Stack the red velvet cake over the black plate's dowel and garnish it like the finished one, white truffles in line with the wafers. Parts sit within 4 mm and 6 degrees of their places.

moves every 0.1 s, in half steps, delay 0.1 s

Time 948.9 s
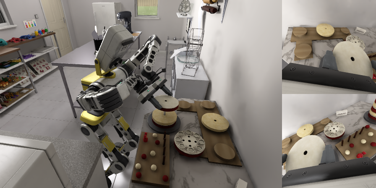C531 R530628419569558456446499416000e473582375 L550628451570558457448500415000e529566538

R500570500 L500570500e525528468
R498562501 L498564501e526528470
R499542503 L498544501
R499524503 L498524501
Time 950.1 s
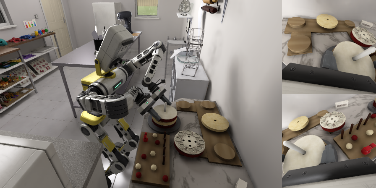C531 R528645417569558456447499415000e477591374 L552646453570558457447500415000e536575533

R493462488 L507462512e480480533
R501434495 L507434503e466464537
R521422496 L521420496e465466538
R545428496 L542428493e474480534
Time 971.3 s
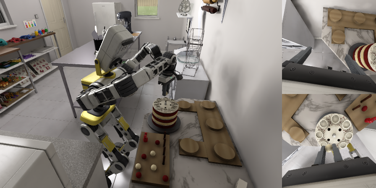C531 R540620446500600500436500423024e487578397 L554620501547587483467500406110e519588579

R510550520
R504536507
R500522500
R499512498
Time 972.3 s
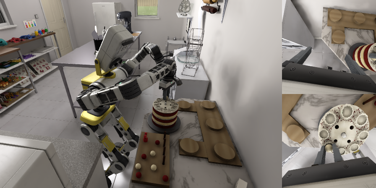C531 R542630450500600500436500423024e491583399 L554620500547587483467500406110e519588579

hold
hold
R500496500
R500480500
R500458500
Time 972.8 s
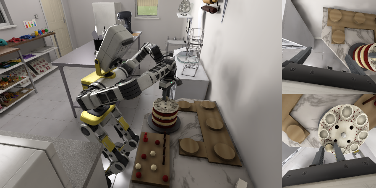C531 R542629450500600500436500423033e491583400 L554620500547587483467500406110e519588579

R500432500500498500500e488468519
R498416492500496500500e485462521
R489422467500492500500e478468495
R479440438500492500504
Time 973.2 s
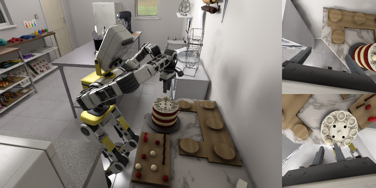C531 R541613447500600500439500421033e487576402 L554620501547587483467500406110e519588579

R473468413500492500500
R470494404498492501500
R470516404498492501500e457514421
R469532407500494500500e455520422
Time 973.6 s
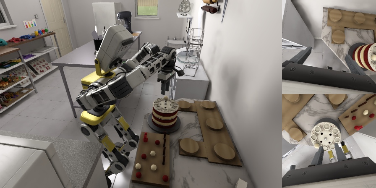C531 R535610427500600500444500417037e479577386 L554620500547587483467500406110e519588579

R472544412500494500500e455528426
R474554415500492500500e457534433
R474558418498492501500
R475560420500494500500
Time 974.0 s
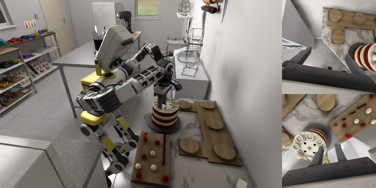C531 R528621409500600500448500414037e469584371 L554620501547587483467500406110e519589579

R475560420500494500500
R475560420500494500500
R475560420500494500500e449534458
R475562420498492501500e450532465
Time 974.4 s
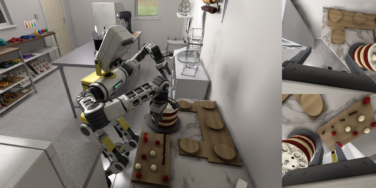C531 R524633394501600500452500412037e462591363 L554620500547587483467500406110e519589579

R475560420498492501500e451534469
R474560422500494500500e453536472
R476552430500494500500e459532478
R482544443e467526485
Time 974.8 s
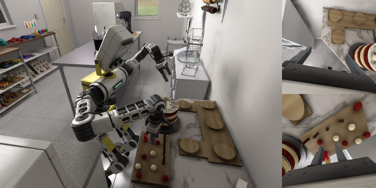C531 R517647375500600500457500410037e449600354 L554620500547587483467500406110e519588579

R490526468500498500500e484512493
R497508488
hold
hold
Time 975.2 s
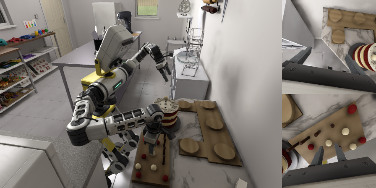C531 R516650371500600500458500409037e446602354 L554620501547587483467500406110e519588579

R499516503
R499532503
R501542502
R500540500
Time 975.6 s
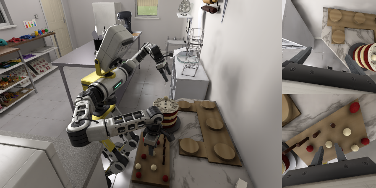C531 R516655371500600500458500409037e446603353 L554620500547587483467500406110e519588579

R500528500
R500516500
R500506500
hold
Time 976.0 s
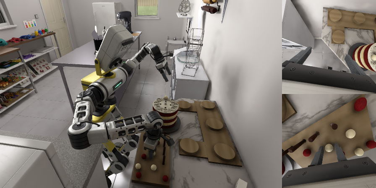C531 R516660371500600500458500409037e446606353 L554620500547587483467500406110e519588579

hold
R500500500500500500486
hold
hold
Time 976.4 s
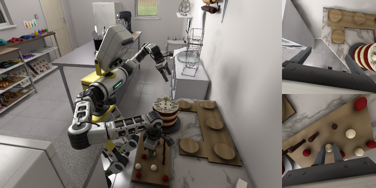C531 R516660371500600500458500409024e446606353 L554620500547587483467500406110e519588579

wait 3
R500488500
R503474505
R518458529
R532446553
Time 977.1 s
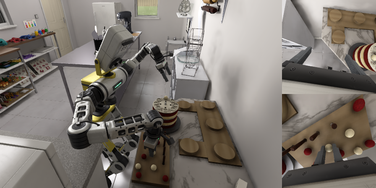C531 R517656372500600500458500409024e448604354 L554620500547587483467500406110e519588579

R542438568e559462527
R544434572e560458534
R545434574e562458540
R545436574
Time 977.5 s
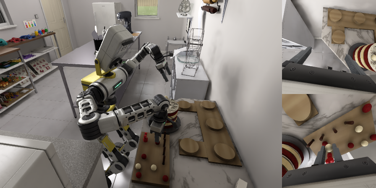C531 R526643386500600500458500409024e461596361 L554620501547587483467500406110e519589579

R542436573
R542436573
R545436574500498500500
R546440575e556462569
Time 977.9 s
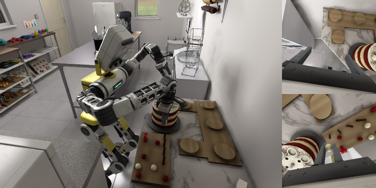C531 R535629402500600500458500409024e474588372 L554620500547587483467500406110e519588579

R547450581e553466576
R551460584e554476582
R553480587e555488586
R552500585500500500500e547498586
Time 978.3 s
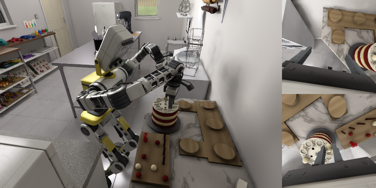C531 R544619418500600500459500409024e483583385 L554620501547587483467500406110e519588579

R540532569
R528554546
R515552521
R504536507
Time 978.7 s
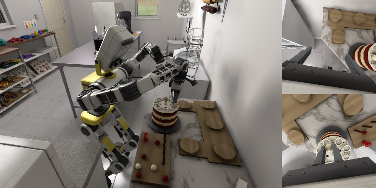C531 R553626433499600499459499409024e492587399 L554620500547587483467500406110e519588579

R500522500
R500512500
R500506500
hold
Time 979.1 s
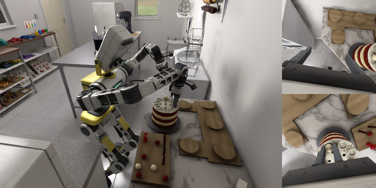C531 R554630433500600500459499409024e492589398 L554620500547587483467500406110e519588579

hold
R500500500500500500509
hold
hold
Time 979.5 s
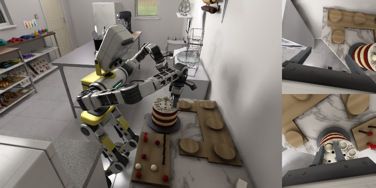C531 R554631433500600500459500409033e492589398 L554620500547587483467500406110e519589579

hold
R500490500
R500470500
R499442498500504500500
R498418497500508500500e492460529
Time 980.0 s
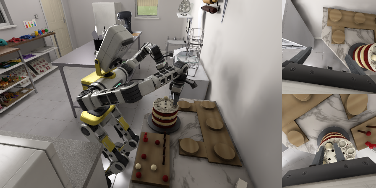C531 R554624433500600500457500409033e492586400 L554620500547587483467500406110e519589579

R488422477500512500500
R474452441500516500500
R461490413500518500504
R458516404500516500500e452506410
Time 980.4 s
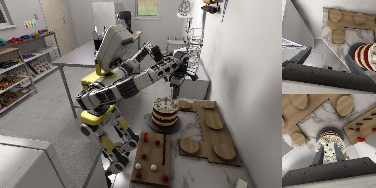C531 R549613422500600500448500415037e487581393 L554620500547587483467500406110e519588579

R456530405500514500500e446512411
R456534405500514500500e446518418
R456536405501514502500e445522426
R456534405501514502500e443522434
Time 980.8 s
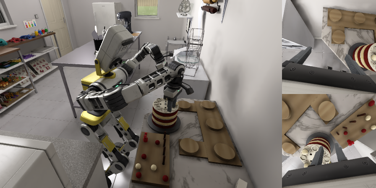C531 R540619404500600500440500420037e478583379 L554620500547587483467500406110e519589579

R456534405500514500500e439524439
R456534405498514501500e442526446
R456534405498512501500e441524454
R456534405500512500500
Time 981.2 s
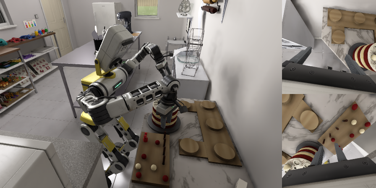C531 R529628381500600500431500427037e462590363 L554620500547587483467500406110e519589579

R456532405500514500500
R456534405500514500500
R458540408500514500500
R462554418498514501500e454526479
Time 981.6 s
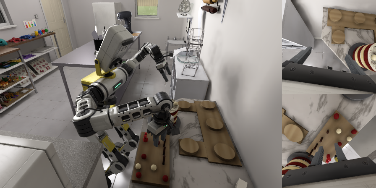C531 R520635361501600500424501435037e450597356 L554620501547587483467500406110e519589579

R473566439498514501500e465524484
R486572469500512500500e477526488
R494560490500508500500
R499530498500504500500
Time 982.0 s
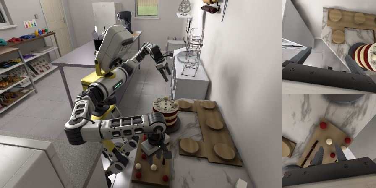C531 R516648352500600500419500441037e445601353 L554620500547587483467500406110e519589579

hold
hold
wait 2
R500516500
R499532503
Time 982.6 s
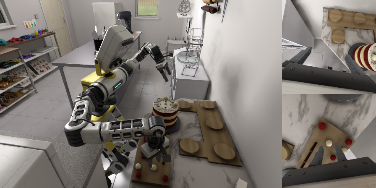C531 R516651352500600500419500442037e444603353 L554620501547587483467500406110e519589579

R498540501
R500538500
R500530500
R500518500
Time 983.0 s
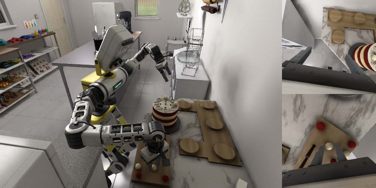C531 R516659353500600500419500442037e444606352 L554620500547587483467500406110e519589579

hold
hold
R500500500500500500486
hold
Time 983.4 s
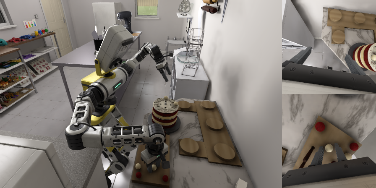C531 R516660353500600500419500442036e444606352 L554620500547587483467500406110e519589579

hold
hold
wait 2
R500488500
R499474503
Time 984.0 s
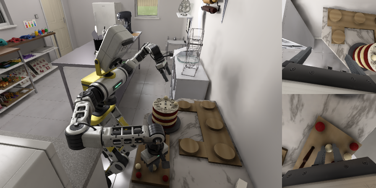C531 R516659353500600500419500442024e444606352 L554620500547587483467500406110e519589579

R503450524
R506434548e510468508
R507432573
R508440586
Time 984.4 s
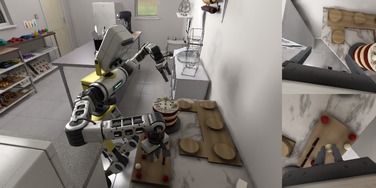C531 R517649359500600500419500442024e445602353 L554620500547587483467500406110e519589579

R509446593
R510446594
R510446594e538462524
R510446594e538458528
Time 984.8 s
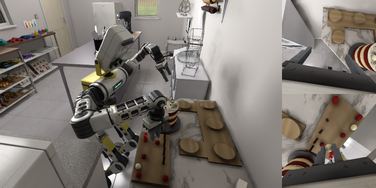C531 R519635382500600500419500442024e453594358 L554620500547587483467500406110e519589579

R510446594
R510448594
R509450595
R510456597500500500500e544460546
